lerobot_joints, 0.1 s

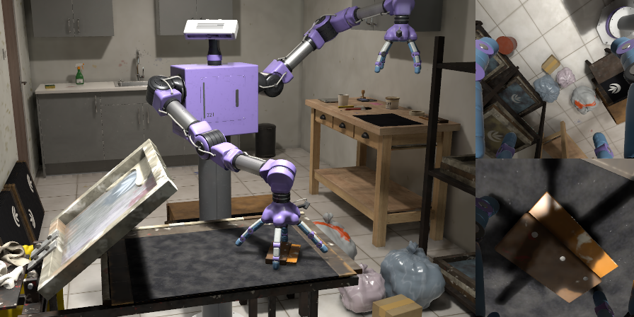R joints 57 -14 32 28 -109 85, 751 -85 21, 0 0 -100, 79 -62 0, 195, tips 0 -109 179, 146 0 157, 0 109 179, -146 0 157. L joints 1 131 71 -98 130 -151, 432 662 578, 0 0 -100, 0 -100 0, 195, tips 0 110 179, 110 0 179, 0 -110 179, -110 0 179. Camera 2273 -980 795, -87 42 -25, 44 90 -1
{"right_j1.pos": 57.0, "right_j2.pos": -13.7, "right_j3.pos": 32.2, "right_j4.pos": 28.0, "right_j5.pos": -109.4, "right_j6.pos": 84.9, "right_grip.pos": 100, "right_thumb_x.pos": 0.0, "right_thumb_y.pos": -109.3, "right_thumb_z.pos": 178.7, "right_index_x.pos": 146.3, "right_index_y.pos": 0.0, "right_index_z.pos": 157.3, "right_middle_x.pos": 0.2, "right_middle_y.pos": 109.5, "right_middle_z.pos": 178.6, "right_ring_x.pos": -145.6, "right_ring_y.pos": 0.1, "right_ring_z.pos": 157.4, "left_j1.pos": 1.0, "left_j2.pos": 130.7, "left_j3.pos": 71.1, "left_j4.pos": -97.9, "left_j5.pos": 129.6, "left_j6.pos": -151.3, "left_grip.pos": 100, "left_thumb_x.pos": 0.0, "left_thumb_y.pos": 109.8, "left_thumb_z.pos": 178.8, "left_index_x.pos": 109.9, "left_index_y.pos": 0.0, "left_index_z.pos": 178.8, "left_middle_x.pos": 0.0, "left_middle_y.pos": -109.9, "left_middle_z.pos": 178.8, "left_ring_x.pos": -109.9, "left_ring_y.pos": 0.0, "left_ring_z.pos": 178.8}

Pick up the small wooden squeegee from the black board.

{"right_j1.pos": 57.0, "right_j2.pos": -13.7, "right_j3.pos": 32.3, "right_j4.pos": 28.0, "right_j5.pos": -109.5, "right_j6.pos": 84.9, "right_grip.pos": 93, "right_thumb_x.pos": 0.0, "right_thumb_y.pos": -97.8, "right_thumb_z.pos": 181.7, "right_index_x.pos": 144.2, "right_index_y.pos": 0.0, "right_index_z.pos": 158.8, "right_middle_x.pos": 0.2, "right_middle_y.pos": 96.3, "right_middle_z.pos": 182.2, "right_ring_x.pos": -144.1, "right_ring_y.pos": 0.1, "right_ring_z.pos": 158.9, "left_j1.pos": 1.0, "left_j2.pos": 130.7, "left_j3.pos": 71.1, "left_j4.pos": -97.9, "left_j5.pos": 129.6, "left_j6.pos": -151.3, "left_grip.pos": 100, "left_thumb_x.pos": 0.0, "left_thumb_y.pos": 109.8, "left_thumb_z.pos": 178.8, "left_index_x.pos": 109.9, "left_index_y.pos": 0.0, "left_index_z.pos": 178.8, "left_middle_x.pos": 0.0, "left_middle_y.pos": -109.9, "left_middle_z.pos": 178.8, "left_ring_x.pos": -109.9, "left_ring_y.pos": 0.0, "left_ring_z.pos": 178.8}
